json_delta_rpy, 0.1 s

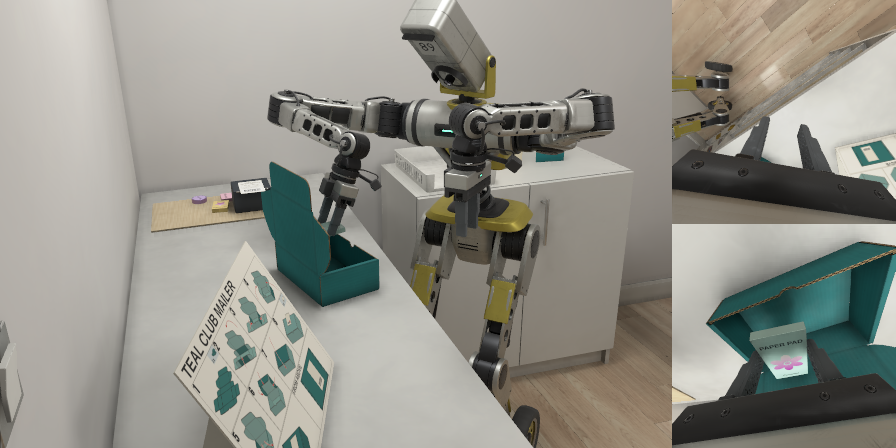R 415 -211 928, 30 -24 -92, 60 80 -1, 59. L 528 195 1037, 0 0 -100, 100 -6 0, 40. Base. Camera 1691 635 1534, -78 -50 -37, -52 85 -5

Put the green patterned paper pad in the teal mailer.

{"right": {"position": {"x": 10.9, "y": 20.3, "z": -10.1}, "rotation": {"roll": 0.0, "pitch": -0.1, "yaw": 1.2}, "grip": 0.48}}
